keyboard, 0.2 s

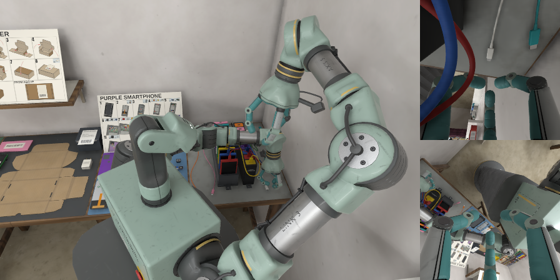R 143 437 532, -22 97 -13, -84 -26 -49, 44, tips 0 -30 147, 26 15 147, -26 15 147. L 291 944 785, 8 97 -23, 65 12 75, 18, tips 0 17 133, 15 -9 132, -15 -9 133. Base. Camera 1002, 1 66 75, 100 -2 0

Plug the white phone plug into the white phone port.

R> x1
